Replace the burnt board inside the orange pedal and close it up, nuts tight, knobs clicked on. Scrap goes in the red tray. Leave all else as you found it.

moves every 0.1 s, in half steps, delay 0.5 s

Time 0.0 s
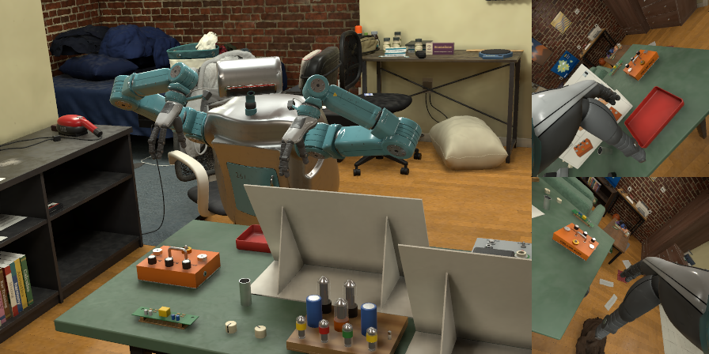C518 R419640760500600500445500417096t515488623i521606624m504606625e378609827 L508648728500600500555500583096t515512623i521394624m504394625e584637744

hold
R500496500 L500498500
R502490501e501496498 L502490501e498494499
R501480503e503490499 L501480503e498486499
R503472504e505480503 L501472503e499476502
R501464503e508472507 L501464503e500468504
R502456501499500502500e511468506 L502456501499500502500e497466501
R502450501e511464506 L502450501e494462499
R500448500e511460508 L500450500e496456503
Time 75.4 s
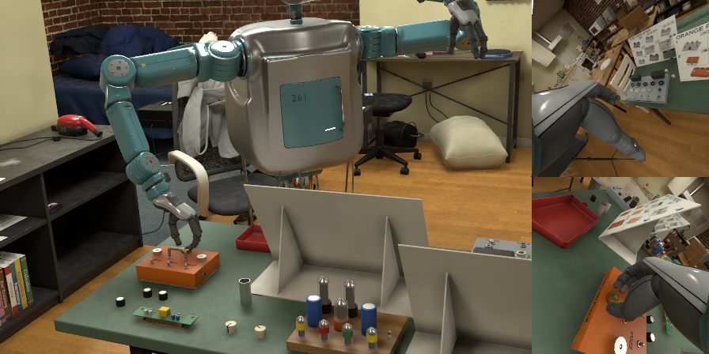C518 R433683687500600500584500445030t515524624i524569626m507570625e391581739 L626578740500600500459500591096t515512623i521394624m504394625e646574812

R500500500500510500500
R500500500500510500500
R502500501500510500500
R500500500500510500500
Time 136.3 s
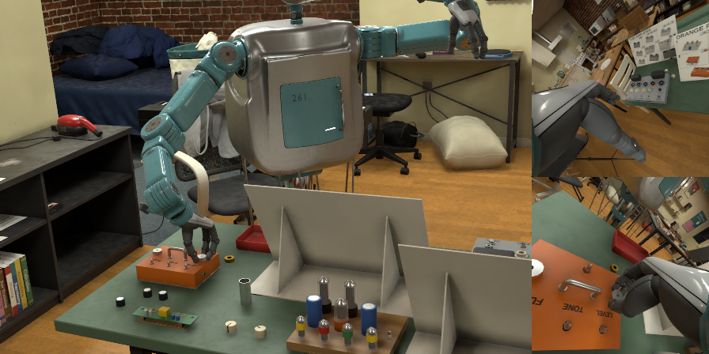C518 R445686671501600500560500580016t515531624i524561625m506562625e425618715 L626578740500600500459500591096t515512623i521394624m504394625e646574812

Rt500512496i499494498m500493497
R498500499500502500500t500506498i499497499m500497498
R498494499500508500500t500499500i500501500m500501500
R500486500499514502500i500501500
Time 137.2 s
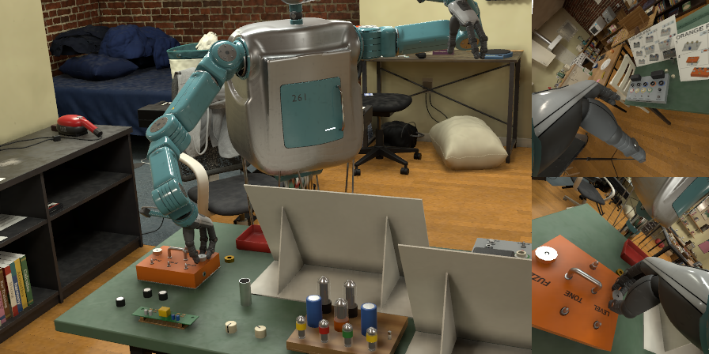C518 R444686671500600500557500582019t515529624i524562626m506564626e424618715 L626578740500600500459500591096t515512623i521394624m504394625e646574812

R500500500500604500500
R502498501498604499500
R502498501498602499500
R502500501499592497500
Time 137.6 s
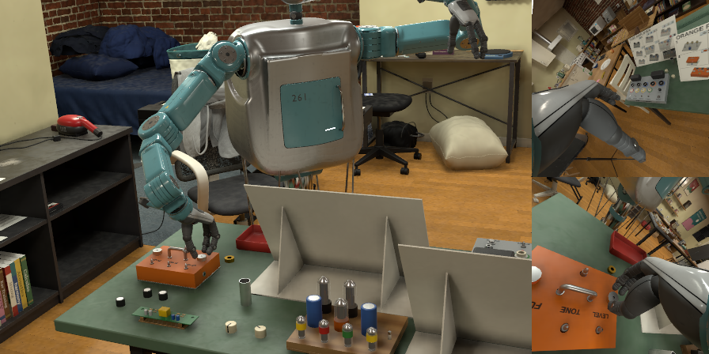C518 R445683672500600500578500562023t515527624i524565626m506566626e418618720 L626578740500600500459500591096t515512623i521394624m504394625e646574812

R500500500499580497500
R502500501498572499500e478472529
R505500503498568499500e494522545
R505500503499570497500e512566561
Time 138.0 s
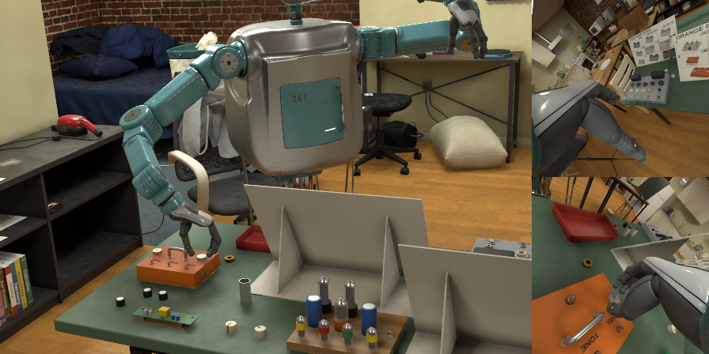C518 R445683672499600501598501482030t515525624i524569625m506569626e400612738 L626578740500600500459500591096t515512623i521394624m504394625e646574811

R500502500500576500500
R499500497499588502500
R499500497499600502500
R499500497500606500500
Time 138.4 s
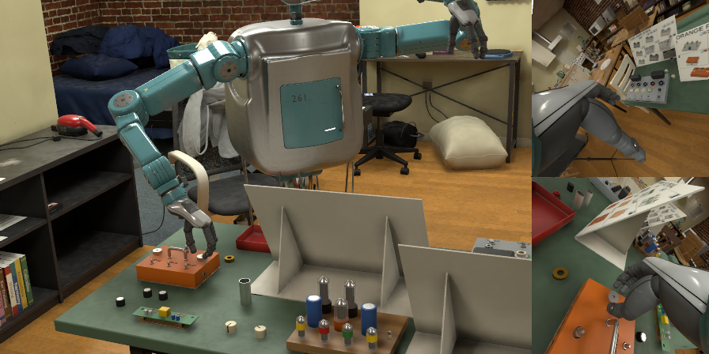C518 R445683672499600501572501431030t515525624i524569625m506569626e395608746 L626578740500600500459500591096t515512623i521394624m504394625e646574812

R501502498500598500500
R503510499499572502500
R503518499501546503500
R502520501502528501500
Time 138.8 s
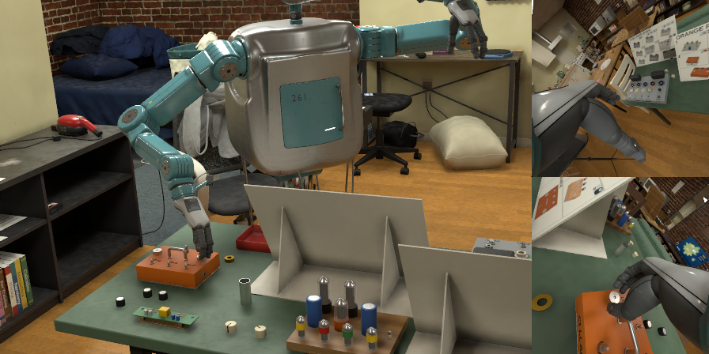C518 R445683672500600501530501404030t515525624i524569625m506569626e401623756 L626578740500600500459500591096t515512623i521394624m504394625e646574812

R502514501502514501500
R502508501501506503500
hold
R502502501500500500500m501500500
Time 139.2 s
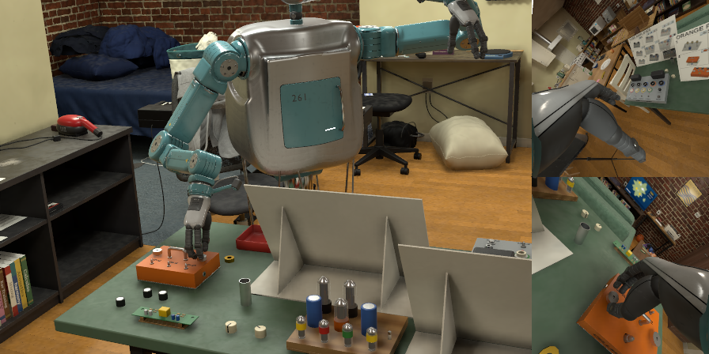C518 R445683672501600500463500407030t515525624i524569625m506569626e419641760 L626578740500600500459500591096t515512623i521394624m504394625e646574812

hold
R500502500t500503501i500496500m500496500
R500502500500498500500t500504500i500495500m500495500
R500502500500496500500t500505500i500494500m500495500
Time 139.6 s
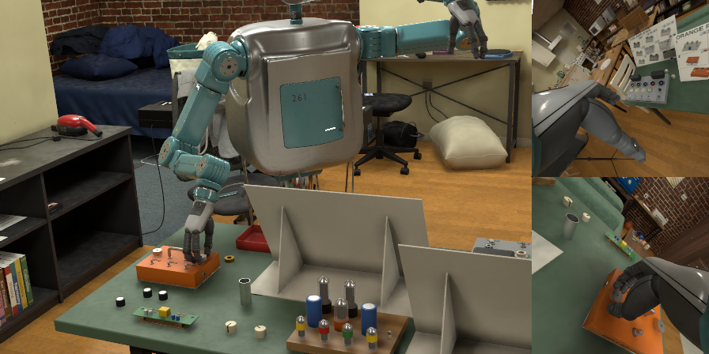C518 R445686672500600500450500413030t515525624i524569625m506569625e424645759 L626578740500600500459500591096t515512623i521394624m504394625e646574812

R498502499500496500500t501506500i500494500m500494500
R498502499500496500500m500500499
R500502500500494500500t500504500i499500500
R502504501500482500500t500503499i499497499m500497499
R499504502500446500500t500507498i499495498m500494499
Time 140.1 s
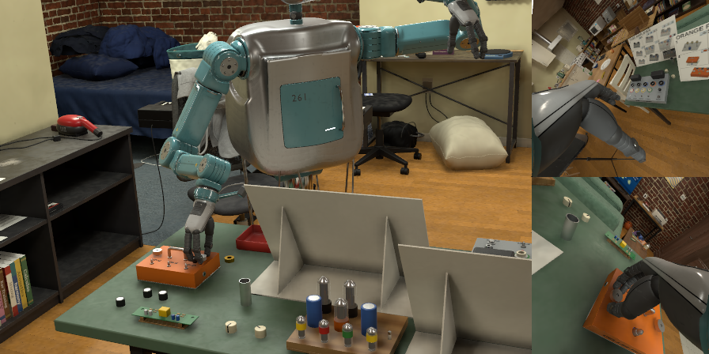C518 R445686672500600500451500413025t515526625i524566626m506566626e424644759 L626578740500600500459500591096t515512623i521394624m504394625e646574812

R497504501502414501500t501511496i499492497m500492498
R499504502500400500500i499492498
R501504503501400498500i499493498
R501502503501410498500t499510497
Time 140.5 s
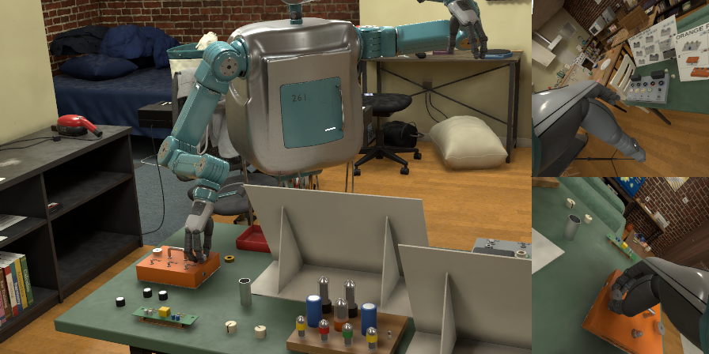C518 R445686672500600500455500411020t515530625i524564626m506565625e422643759 L626578740500600500459500591096t515512623i521394624m504394625e646574812

R500502504501420498500
R500502504501426498500
R497502501502434501500e490440442
R494502499502438501500
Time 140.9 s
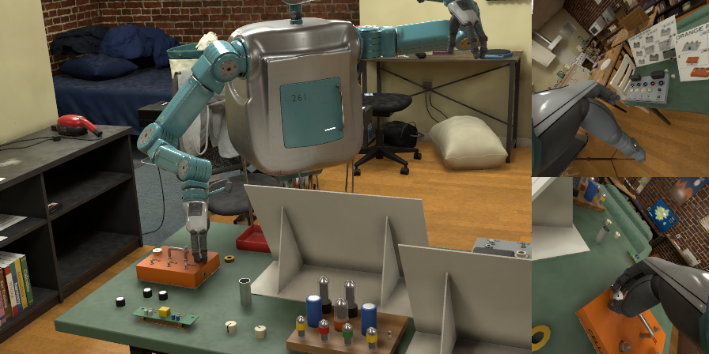C518 R445686672499600500515500401017t516530624i524562625m507563625e403626756 L626578740500600500459500591096t515512623i521394624m504394625e646574812

R496502500500430500500
R496504500500416500500
R498502499501402498500
R498502499501396498500
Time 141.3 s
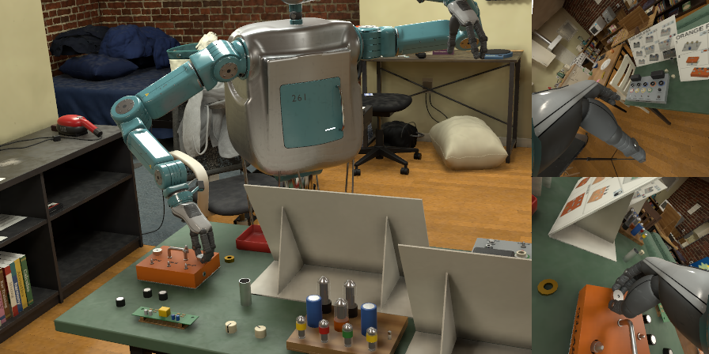C518 R445686672500600500567500425017t515530624i524561625m507563625e395606743 L626578740500600500459500591096t515512623i521394624m504394625e646574812

R498502499500396500500
R498502499499396502500
R501502498501396503500
R501502498502396501500
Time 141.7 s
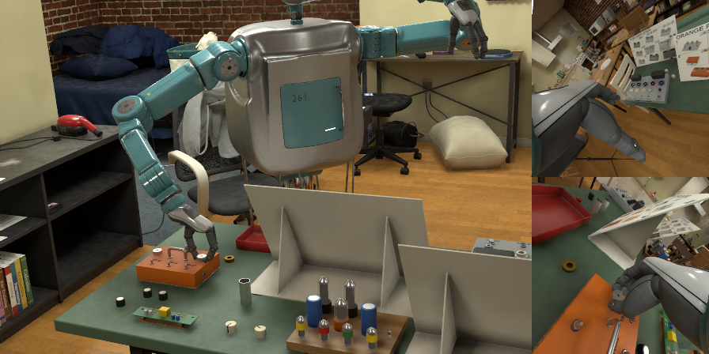C518 R445686672500600500596500472017t516531624i524562625m507563625e402614737 L626578740500600500459500591096t515512623i521394624m504394625e646574812

R501502498502408501500i499496499
R501502498501446503500
hold
hold
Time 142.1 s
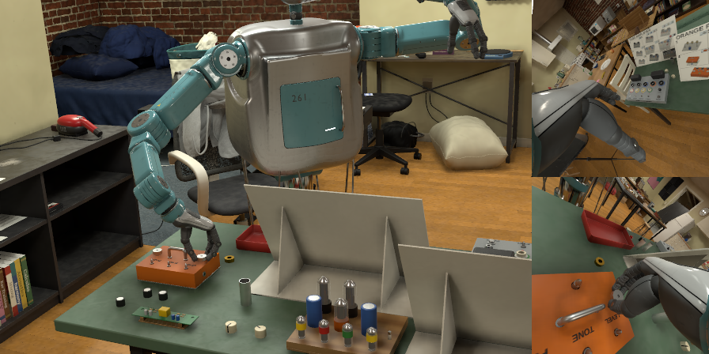C518 R445686672501600499589500546017t516531624i524561625m507563625e416619721 L626578740500600500459500591096t515512623i521394624m504394625e646574811

R503502499500500500500
Rt499507498i500497499m500496498
Rt500502500i500499500m500499500
R502498501500504500500t500499500i500501500m500501500
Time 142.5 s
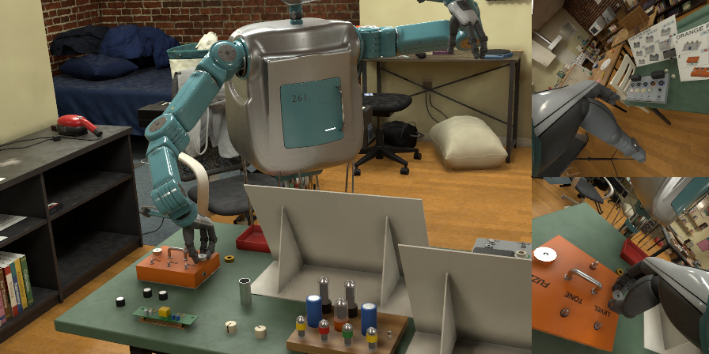C518 R445686672500600500554500584017t516530624i524561625m507563625e425618714 L626578740500600500459500591096t515512623i521394624m504394625e646574811

R500492500500508500500t500499500i500502500m500502500
R501486498500514500500t500499500i500503500m500502500
R501482498500526500500t500498500i500503500m500503500
R499486502500542500500t500496500i500503500m500504500
R499492502500570500500t500497500i500504500
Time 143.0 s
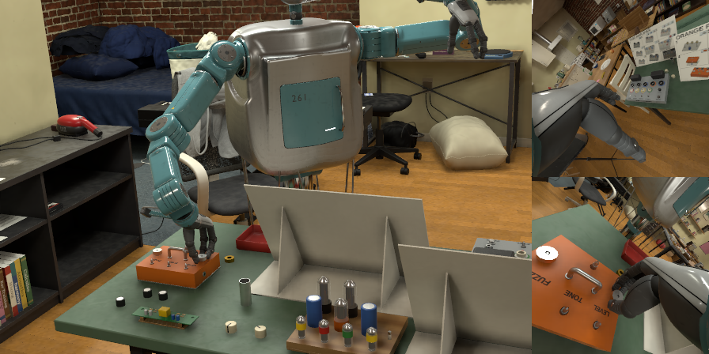C518 R445686672500600500555500583019t516529624i524562625m507563625e425618714 L626578740500600500459500591096t515512623i521394624m504394625e646574811

R499498502500592500500e430492562
R499498502500602500500t499499500i500503500
R500498500500604500500m500501500
R500500500498604499500
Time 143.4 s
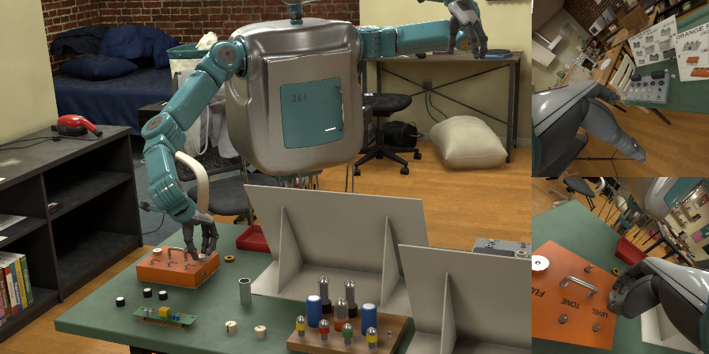C518 R445683671500600500570500571025t516526624i524565625m507567625e420618718 L626578740500600500459500591096t515512623i521394624m504394625e646574812

R500500500498600499500
R500498500499584497500
R500500500498570499500
R500502500498564499500
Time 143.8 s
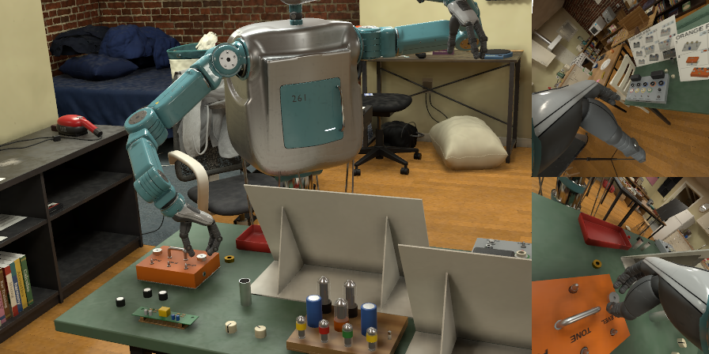C518 R445683672499600501599501517029t516525624i524569625m507569625e409616728 L626578740500600500459500591096t515512623i521394624m504394625e646574811

R504500500499560497500e486464504
R505500503499556497500e494508524
R504500502500556500500
R500500500500562500500
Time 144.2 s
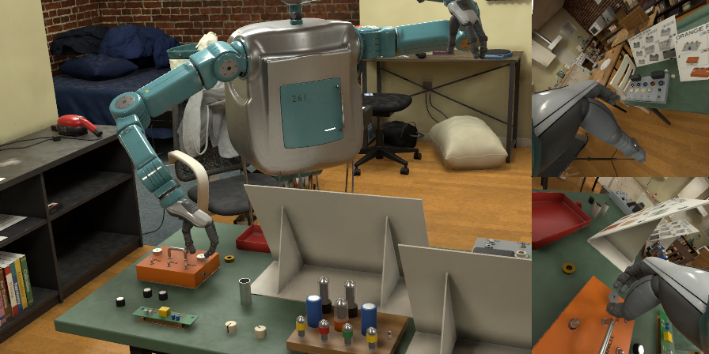C518 R444683672499600501584501446030t515524624i524569625m507569625e395604740 L626578740500600500459500591096t515512623i521394624m504394625e646574811

R499498497500580500500
R499500497499596502500
R499500497499604502500
R501502498499598502500
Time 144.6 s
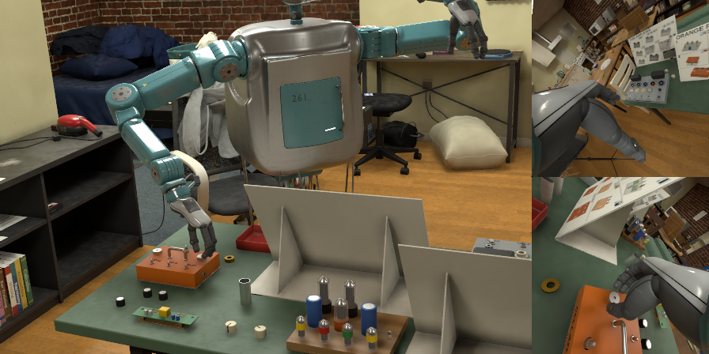C518 R445683672500600501559501419030t515524624i524569625m507569625e393601743 L626578740500600500459500591096t515512623i521394624m504394625e646574811

R503510499499574502500
R503516499499548502500
R502518501502526501500
R502516501502514501500
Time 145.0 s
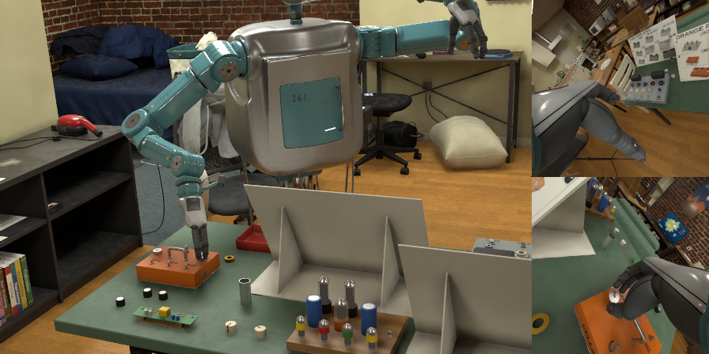C518 R445683672501600501491501400030t515524624i524569625m507569625e406629757 L626578740500600500459500591096t515512623i521394624m504394625e646574811

hold
hold
R500502500500498500500t500501500m499499500
Rt500505500i500496500m499495500
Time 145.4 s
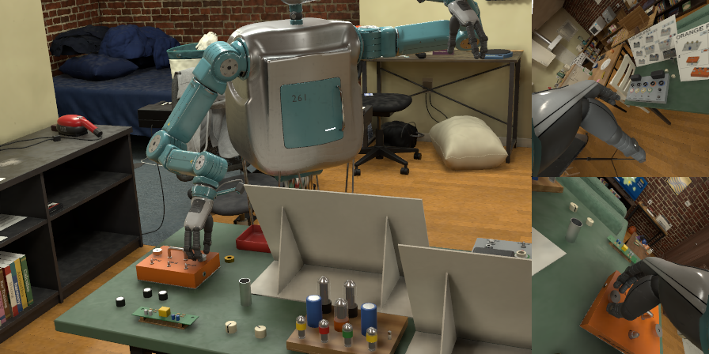C518 R445685672501600500454500411030t515524624i524569625m507569625e416639756 L626578740500600500459500591096t515512623i521394624m504394625e646574811

R500500500500496500500
Ri500496500m500496500
R498502499500496500500t500504500i500496500
R500502500500486500500t500504500i500496500m500501500
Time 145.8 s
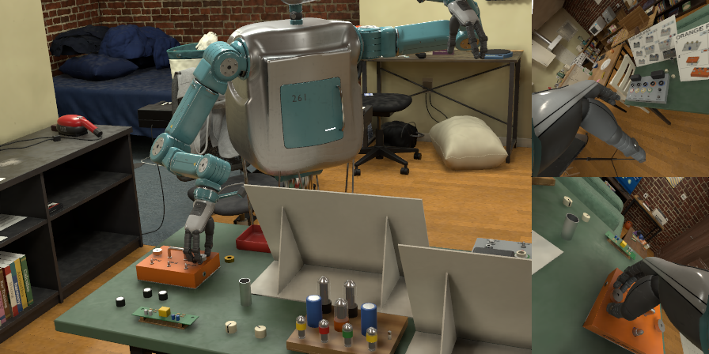C518 R445686672500600500451500413030t515524624i524569625m507569625e419641756 L626578740500600500459500591096t515512623i521394624m504394625e646574811

R499502502500452500500i500495500
R499502502500418500500t500501499i500499499m500498499
R499502502500402500500t500505498i499497499m500495499
R499502502500400500500t500509497i499496498m500494498e414382462
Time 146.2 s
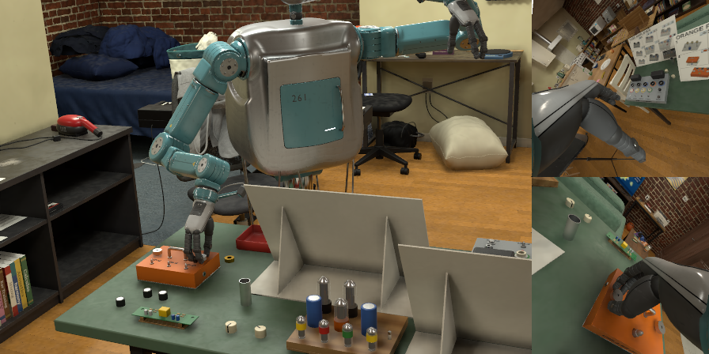C518 R445686672500600500453500412021t515529624i524565625m506565625e418640756 L626578740500600500459500591096t515512623i521394624m504394625e646574811

R501502503501412498500t500510498i499495499
R501502503501428498500
R501502503501436498500
R499502502501442498500m500495499
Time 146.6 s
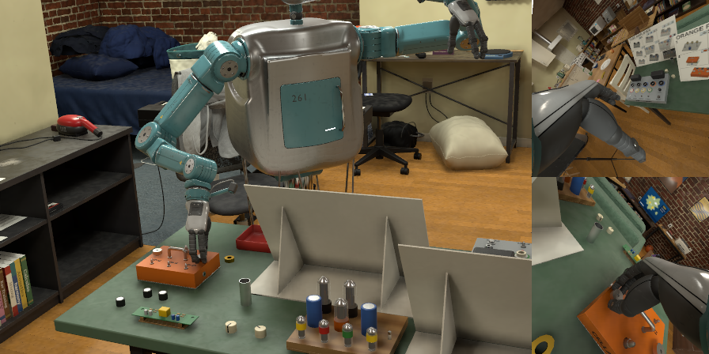C518 R445686672500600500502500400018t516531624i524563625m506565625e404628756 L626578740500600500459500591096t515512623i521394624m504394625e646574812

R495502497500450500500t499508497m500494498
R495502497500452500500
R498502499500450500500e511544508
R498502499500438500500
